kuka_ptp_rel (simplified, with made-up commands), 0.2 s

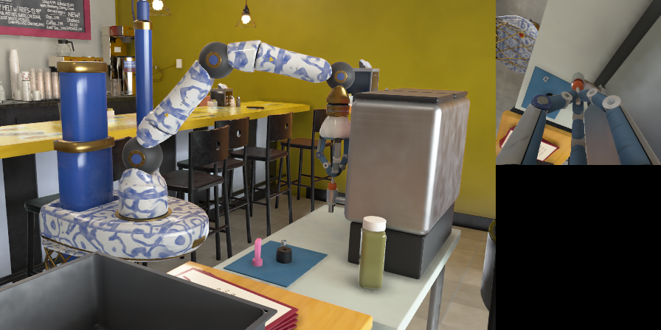R joints -23 32 -2 70 1 78 25, 554 198 937, 0 0 -100, 100 -7 0, 2, tips 0 -9 146, 8 4 146, -8 4 146. Torso joints 394. Base. Camera 962 -1025 1215, -47 86 -21, 87 49 2

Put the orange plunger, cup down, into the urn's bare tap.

PTP_REL {A1 0.04, A2 0.33, A3 0.02, A4 0.86, A5 0.01, A6 -1.17, A7 -0.04}
GRIP(0.0)
